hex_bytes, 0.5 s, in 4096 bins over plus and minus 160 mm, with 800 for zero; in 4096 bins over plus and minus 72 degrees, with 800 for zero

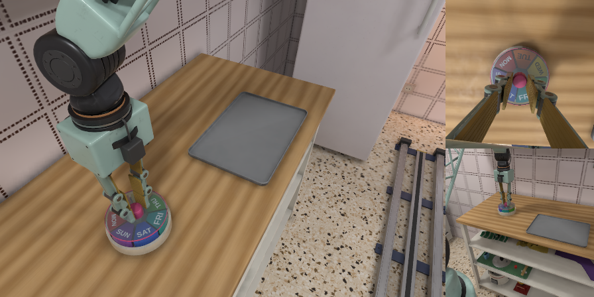R -183 523 373, 0 100 0, 54 0 84, 31. Camera 611, 1 69 72, 100 -1 0

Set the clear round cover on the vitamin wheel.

7FF8048038007FECCDFF4
